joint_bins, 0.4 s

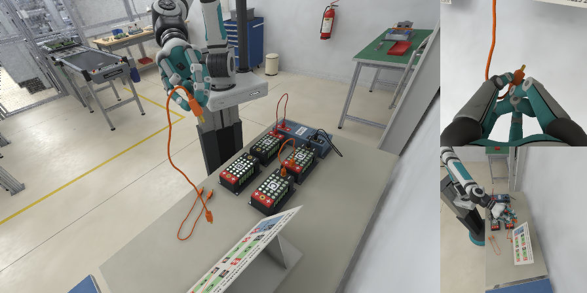R joints 34 1 107 67 28 -138, 648 -271 621, 89 -8 -45, 30 84 44, 15, tips 0 -12 150, -14 5 113, 12 14 151, 1 15 146, 21 7 89. Torso joints 886. Base. Camera 1028 -335 805, -74 21 -64, 36 92 -12

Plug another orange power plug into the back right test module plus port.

135 157 114 55 116 150 0 128 128 128 128 128 128 128 128 128 128 128 128 128 128 128 128 128 128 128
